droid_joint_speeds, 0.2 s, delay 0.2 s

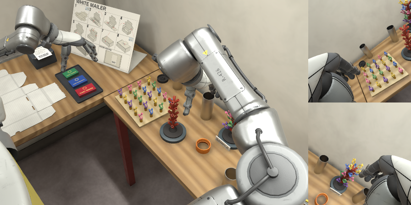R joints 102 39 -72 89 -108 85 -107, 636 24 353, 0 0 -100, 100 0 0, 104, tips 9 -10 133, 25 112 135, 7 113 135, -11 113 131. L joints -9 79 35 140 78 -88 41, 441 460 319, 0 0 -100, -100 0 0, 104, tips 9 10 133, 25 -112 135, 6 -113 135, -11 -113 131. Torso joints 721. Base. Camera 186 -402 960, 39 59 -71, 81 -58 -3

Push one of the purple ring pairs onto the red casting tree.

[0.00, 0.01, 0.00, 0.01, 0.00, 0.00, 0.01, 0.00, 0.000, 0.000, 0.000, 0.000, 0.000, 0.000, 0.000, 0.000, 0.000, 0.000, 0.000, 0.000, 0.00, 0.00, 0.01, 0.01, 0.00, -0.01, 0.00, 0.00, 0.000, 0.000, 0.000, 0.000, 0.000, 0.000, 0.000, 0.000, 0.000, 0.000, 0.000, 0.000, 0.000, 0.150, -0.009, 0.12]
